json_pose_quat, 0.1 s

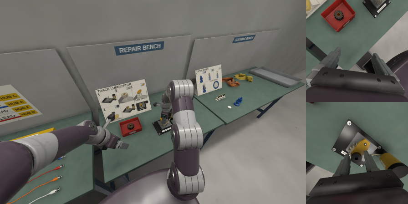R 451 -327 79, 0 0 -100, 74 -67 0, 43. L 327 26 225, 19 -34 -92, -80 -59 6, 94. Base. Camera 18 -35 737, 68 -30 -67, -40 -92 0
{"right": {"position": [0.451, -0.327, 0.079], "rotation": [0.000, -0.914, -0.406, 0.002], "gripper": 0.043}, "left": {"position": [0.327, 0.026, 0.225], "rotation": [0.115, 0.878, -0.435, 0.165], "gripper": 0.094}, "base": [0.000, 0.000, 0.000]}

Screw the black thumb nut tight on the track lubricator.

{"right": {"rotation": [0.000, -0.791, -0.612, 0.002], "gripper": 0.036}}
